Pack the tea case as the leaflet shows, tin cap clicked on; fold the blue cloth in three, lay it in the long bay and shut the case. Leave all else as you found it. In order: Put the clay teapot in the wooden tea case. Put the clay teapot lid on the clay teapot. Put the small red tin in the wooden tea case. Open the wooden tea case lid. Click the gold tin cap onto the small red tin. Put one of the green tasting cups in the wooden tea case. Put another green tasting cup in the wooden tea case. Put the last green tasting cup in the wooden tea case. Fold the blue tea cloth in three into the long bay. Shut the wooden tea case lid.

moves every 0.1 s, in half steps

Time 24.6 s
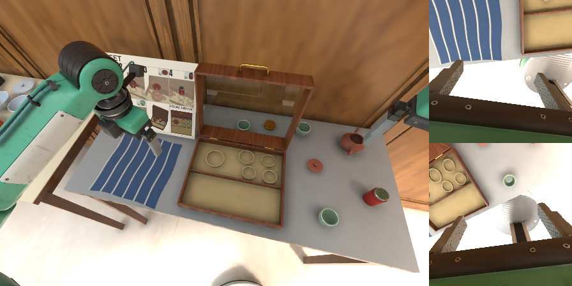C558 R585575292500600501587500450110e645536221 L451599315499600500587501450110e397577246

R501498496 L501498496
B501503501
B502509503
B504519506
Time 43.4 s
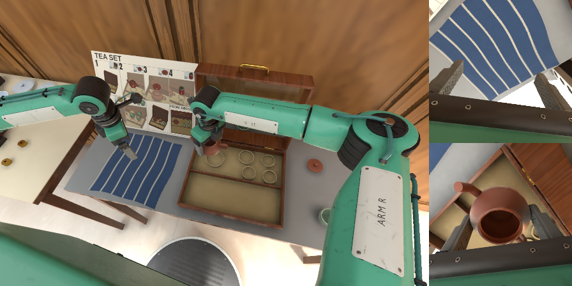C558 R494647341500600500570500572085e574574296 L427632335500600500549500413110e336587318

R501496498
hold
hold
R505496497
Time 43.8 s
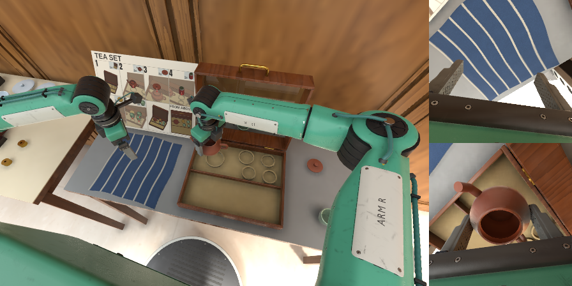C558 R494647341500600500570500572085e574574296 L427632335500600500549500413110e336587317

hold
hold
hold
R504506493500498500500
R510514491
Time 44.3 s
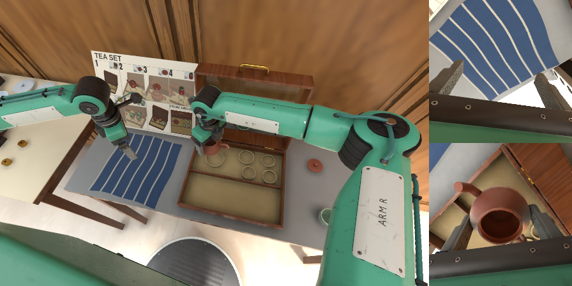C558 R495647341500600500569500572085e574574295 L427632335500600500549500413110e336587318

R518528485
R521538482
R518546483500498500500
R510544489
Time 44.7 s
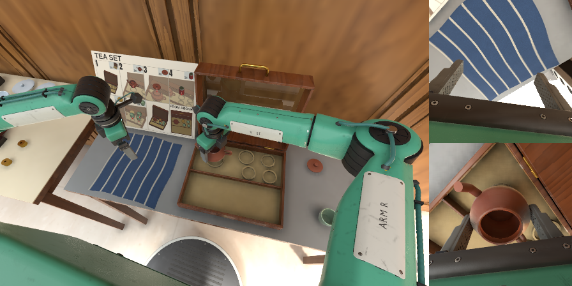C558 R498655338500600500569500573085e577578293 L427632335500600500549500413110e336587318

R504536493
R501526496
R503516499
R503510499502500501510
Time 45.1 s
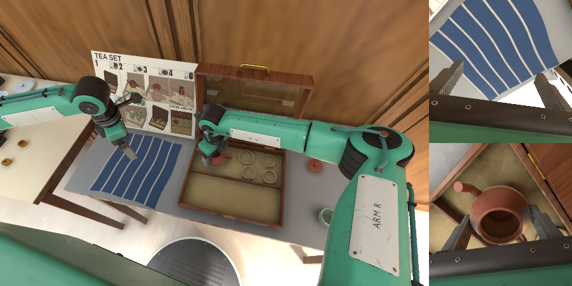C558 R499661338500600500568500573085e577582293 L427632335500600500549500413110e336587317

R501504498502500501507
R501502498499500502500
R501498498
hold
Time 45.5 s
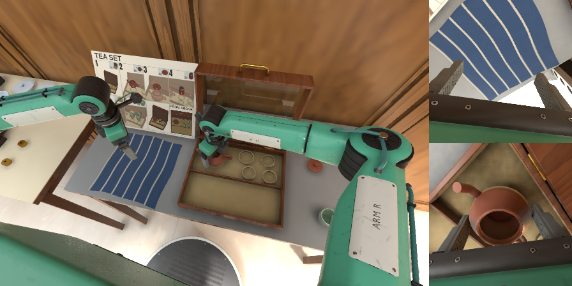C558 R499662338499600500568501573092e577583293 L427633335500600500549500413110e336587318

hold
R501486498
R501470498500500500497
R503446497
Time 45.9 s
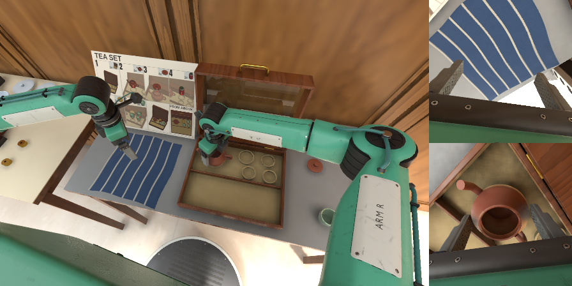C558 R499658338499600500568501573089e578581293 L427633335500600500549500413110e336587318

R508430494500500500488
R523426493500504500500
R542438489500510500488
R569462483500520500500
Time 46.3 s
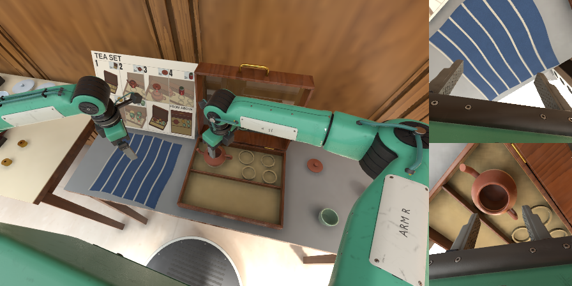C558 R505645337499600500572500570065e583574290 L427633335501600500549500413110e336587318

R591482480500526500494
R604496478500532500500e571488442
R604502478498534499494
R604504480499534497500
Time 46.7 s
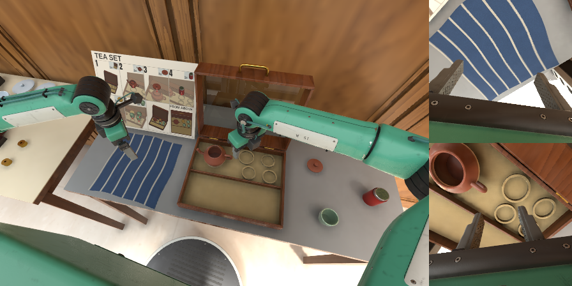C558 R526644332499600500586501551053e597571278 L427632335501600500549500413110e336588318

R605506483501534498496
R604508485500534500500
R606510485500534500497
R605510489500534500500
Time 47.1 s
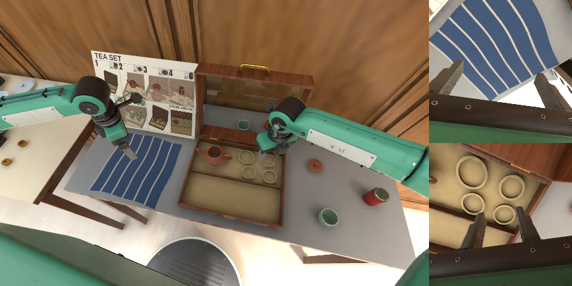C558 R548646329500600500596500529046e609572264 L427632335501600500549500413110e336588318

R606510492500534500500
R605512495499534497500
R604514497499534497497e524500455
R606516500501534498500e521502456
